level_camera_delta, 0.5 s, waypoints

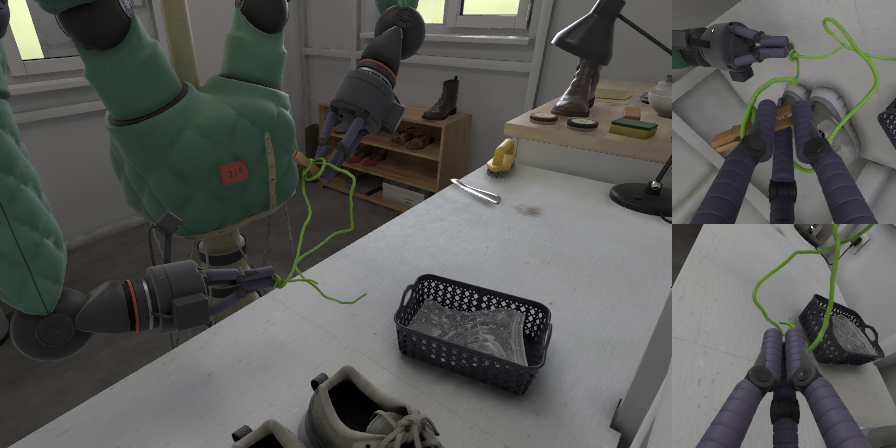R -106 333 481, 82 15 56, 31 -93 -21, 4. L -21 212 566, -48 71 -52, 48 71 52, 14. Camera 440, -1 47 89, 100 2 0

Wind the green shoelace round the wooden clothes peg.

R513477455492465518496 L480466525500499501486
